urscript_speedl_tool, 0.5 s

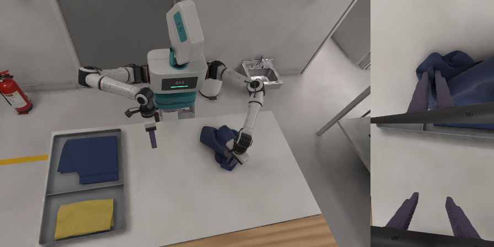R -52 982 549, 15 95 -29, -19 31 93, 61. L 381 1158 530, 0 100 0, -60 0 80, 14. Base. Camera 1194, 9 83 56, 99 -11 0

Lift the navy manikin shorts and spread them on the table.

speedl(in_tool([0.000, 0.000, 0.000, 0.00, 0.00, 0.00]), a=5) # right
rq_move(133) # right
speedl(in_tool([0.001, 0.006, -0.001, 0.00, 0.00, 0.00]), a=5) # left
rq_move(248) # left
set_base([0.000, 0.000, 0.000])
